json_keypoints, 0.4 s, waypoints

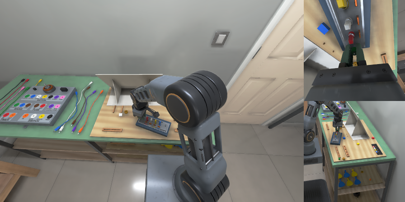R 384 244 75, 0 -1 -100, -94 33 0, 13. Base. Head 2 50. Camera 17 169 661, 64 2 -77, 4 -100 0
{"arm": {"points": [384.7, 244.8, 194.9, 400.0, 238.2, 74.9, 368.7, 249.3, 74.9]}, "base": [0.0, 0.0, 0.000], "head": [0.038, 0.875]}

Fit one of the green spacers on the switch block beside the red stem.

{"arm": {"points": [384.6, 245.0, 184.5, 393.7, 240.6, 64.5, 374.5, 247.3, 64.5]}}
